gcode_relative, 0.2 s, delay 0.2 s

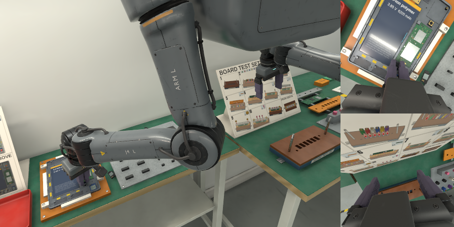R 238 -351 174, 1 -20 -98, -4 -98 20, 94. L 284 437 32, 31 11 -95, 34 -94 0, 9. Base. Camera -362 405 587, 78 -38 -49, -46 -89 -6

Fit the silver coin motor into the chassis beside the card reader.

T2 G91 G1 X0.0 Y-0.5 Z-1.8 A0.0 B0.0 C0.0 S14.0
